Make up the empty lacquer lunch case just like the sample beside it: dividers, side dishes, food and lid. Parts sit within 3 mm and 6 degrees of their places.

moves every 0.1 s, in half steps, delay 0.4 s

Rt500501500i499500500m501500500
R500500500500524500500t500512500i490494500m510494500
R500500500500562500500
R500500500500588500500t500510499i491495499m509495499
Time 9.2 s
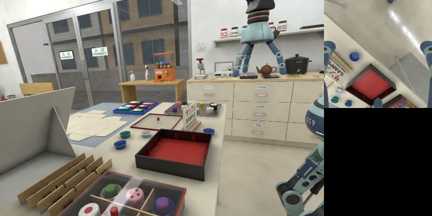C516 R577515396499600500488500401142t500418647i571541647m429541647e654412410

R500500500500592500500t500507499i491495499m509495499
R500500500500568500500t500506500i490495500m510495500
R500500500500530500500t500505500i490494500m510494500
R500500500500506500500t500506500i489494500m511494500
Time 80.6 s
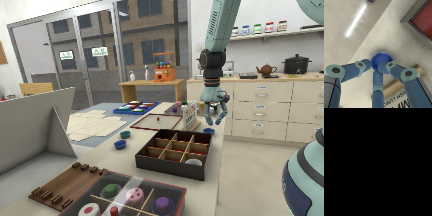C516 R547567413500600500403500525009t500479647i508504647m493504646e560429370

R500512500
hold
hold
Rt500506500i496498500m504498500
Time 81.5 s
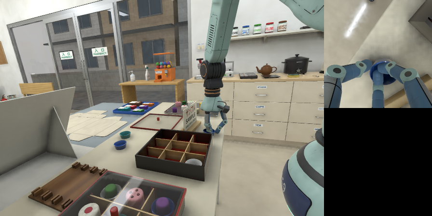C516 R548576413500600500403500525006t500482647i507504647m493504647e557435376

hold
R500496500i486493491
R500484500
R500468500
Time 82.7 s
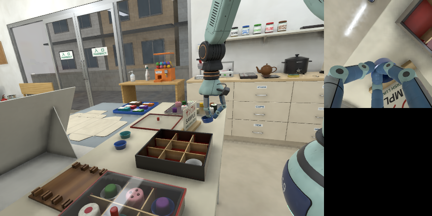C516 R545557411500600500402500521001t500486645i505501646m495502646e561425365

R417500441498476500500
R415500440500476502500
R417500441500476502500
R417500439498476502500
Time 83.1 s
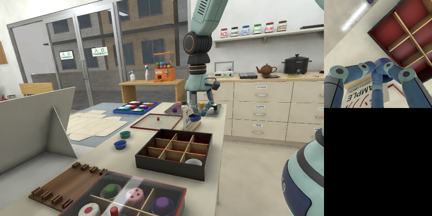C516 R529552399500600501400500504001t500486645i505501646m495502646e558421354

R417502441498478502500
R417504441500478502500
R421510441500476502500
R428520448498478502500
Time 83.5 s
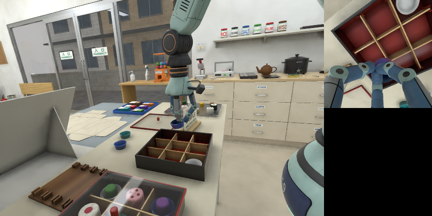C516 R510552386501600501401501486001t500486645i505501646m495502646e551421349

R453534468498482500500
R477542486498488500500
R494528497500494502500
R500510500
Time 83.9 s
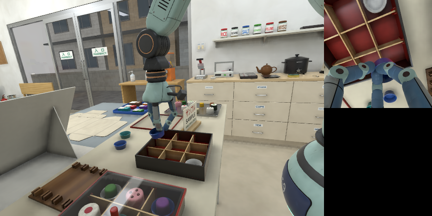C516 R493553373500600501405501469001t500486645i505501646m495502646e543424344

R500500500500500502500
R500500500
hold
R502504500
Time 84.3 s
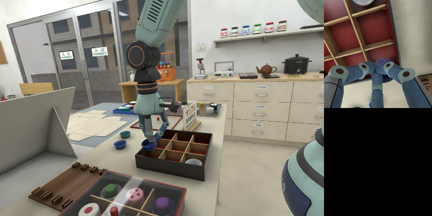C516 R488560370501600500408501461001t500486645i505501646m495502646e536429345

R502520500
R502536500
R500546500
R500546500
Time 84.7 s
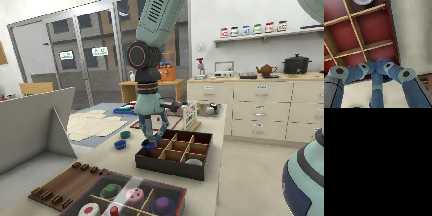C516 R488560370500600500408500462001t500486645i505501646m495502646e536429345

R500536500
R500522500
R500512500
hold
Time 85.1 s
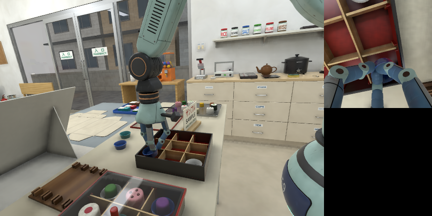C516 R488568370500600500408500462001t500486645i505501646m495502646e532433347

R500500500
hold
Rt500495500i502503501m498503501
Rt500496499
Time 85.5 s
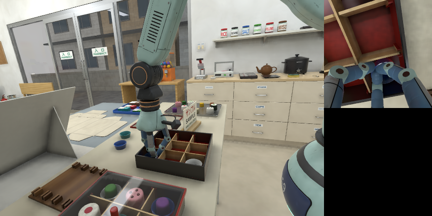C516 R488573370500600500408500462001t500486646i505501646m495501646e529436348

Rt500496499m499502501
Rt500496500
hold
Rt500498502
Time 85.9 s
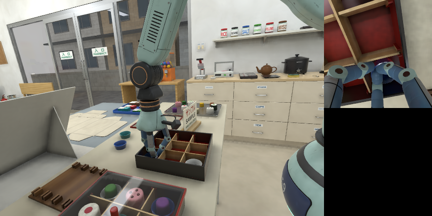C516 R488573370500600500408500462004t500483646i506502646m493503646e529436348

Rt500500502
Rt500502502
hold
Rt500502501
Rt500502500
Rt500501498
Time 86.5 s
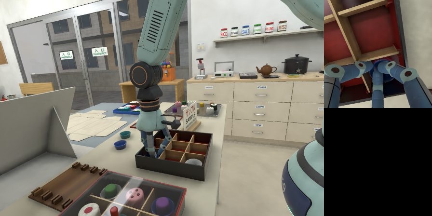C516 R488572370500600500408500462008t500481646i508504647m493504647e529436348

Rt500496499
hold
R500486500t500497500
R500464500
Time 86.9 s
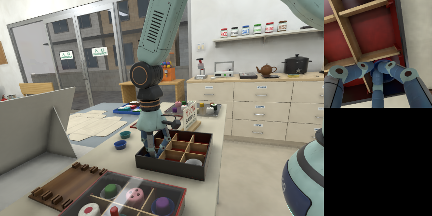C516 R488572370500600500408500462006t500483647i508504647m493504647e529436348

R495440494500506500500t500499501
R483422485500514500500
R463430469500522500500
R442458451500530498500
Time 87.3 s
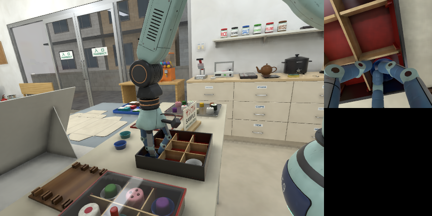C516 R488569370500600500408500462009t500480646i508504647m493504647e531434347

R429484438500534498500
R423496435500536500500
R423500435498536500500
R423500433498534502500
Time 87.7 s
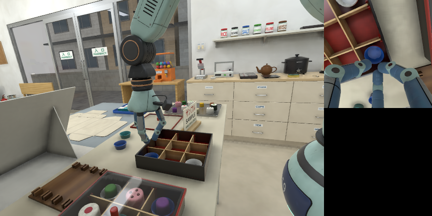C516 R483556365500600500404500474009t500479647i508504647m493504647e536428342

R423500433500534502500
R423500433500534500500
R425502435500534500500
R425502435500534502500
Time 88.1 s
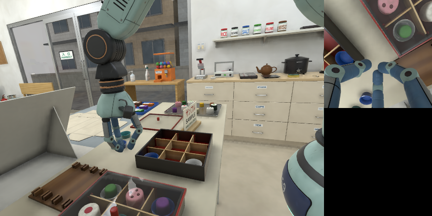C516 R466555350501600500400501500009t500479647i508504647m493504647e529432336

R425500435500534502500
R423500433500536502500
R425502435500534502500
R423502435500534502500
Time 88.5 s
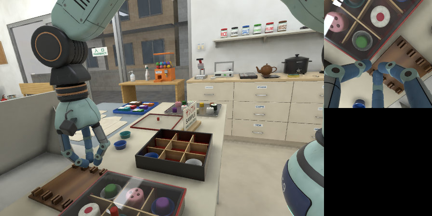C516 R449555336501600500403501526009t500479647i508504647m493504647e520439330

R425510437500534502500
R433526444500534502500
R453540460500528502500
R478548480500518502500
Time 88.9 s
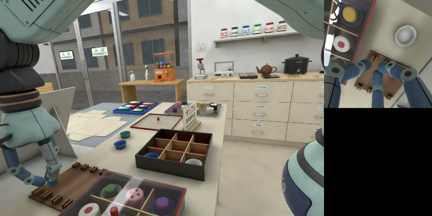C516 R433555321500600500414500550009t500479647i508504647m493504647e511450323

R494536495
hold
R500502502498500500500
hold
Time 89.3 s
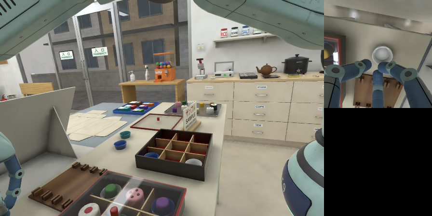C516 R421561310501600501427500569009t500479647i508504647m493504647e502466316

R500502500500500500500
hold
hold
R502510500
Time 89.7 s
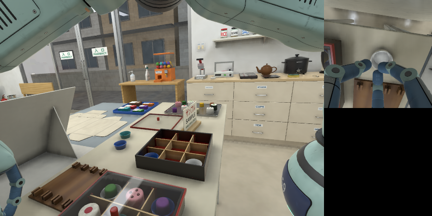C516 R420564310500600500429500570009t500479647i508504647m493504647e501470316

R502528500
R502540498
R502542498
R502534498
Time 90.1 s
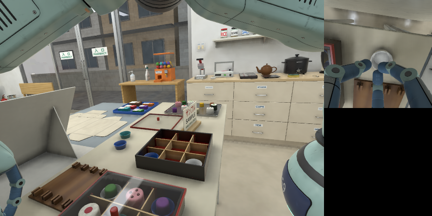C516 R420565310500600500429500570009t500479647i508504647m493504647e501470316

R500526500
R500516500
hold
R500502500i499500499
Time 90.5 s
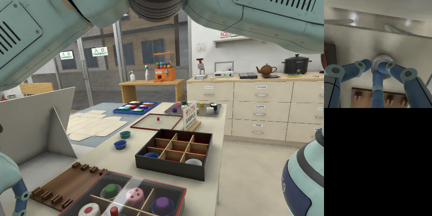C516 R421573310500600500429500570009t500479647i508504647m493504647e500473316

hold
Rt500501500m502499500
R500500500t500505500i496498500m504498500
Rt500505500
Rt500501500i499500500m503499499
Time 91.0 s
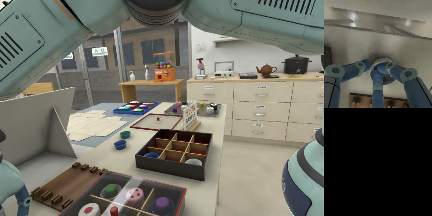C516 R421576310500600500429500570009t500479647i507504646m493504647e499475316

Rt500504498i494497496m508496495
Rt500508496i489494492m513493491
Rt500508496i488494492m513493491
Rt500505497i491496494m510495493
Rt500506498i490496495m511495494
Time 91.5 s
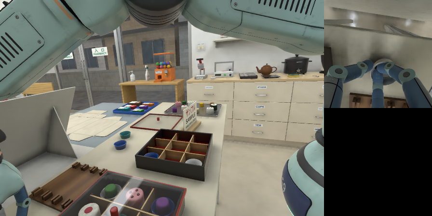C516 R421576310500600500429500570005t500482647i507503648m494503648e499475316

R500488500
R500472500t500507497
R504446502
R509424509500502500500i489496494m512495493
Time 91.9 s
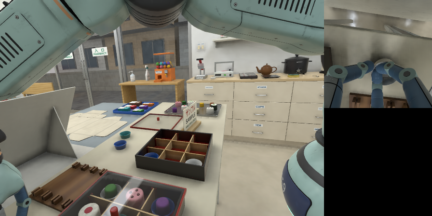C516 R421576310500600500429500570002t500484646i506501646m495501646e499475316

R527428532500506500500
R555456561500510500500
R570484576500510498500
R574494579500510498500t500507497i488495493m513494492
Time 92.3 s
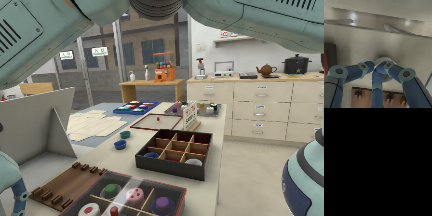C516 R421569310500600500429500570002t500485646i506502646m495501647e500471316

R573498581500510498500t500508497i487494492m515493491
R575500583500512500500t500509496i485493491m516492490
R575500583500512500500
R577498583500510498500
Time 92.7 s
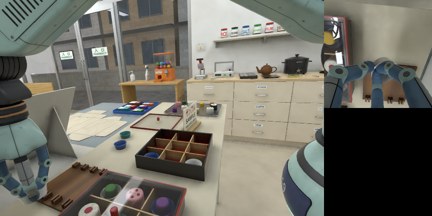C516 R433559324500600500434500575002t500485645i506502646m495501647e510451324

R575500581500510498500
R573500581500512498500
R573500583502512498500
R575500583502510498500
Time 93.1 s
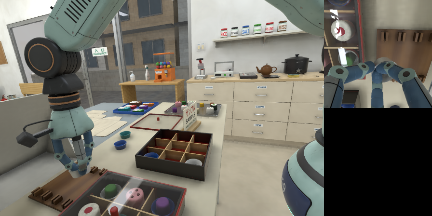C516 R448559340499600500439500580001t500485646i506501646m495501647e517443331

R575500581500510498500
R574498579500510500500
R573500581500512500500
R575500583500512498500
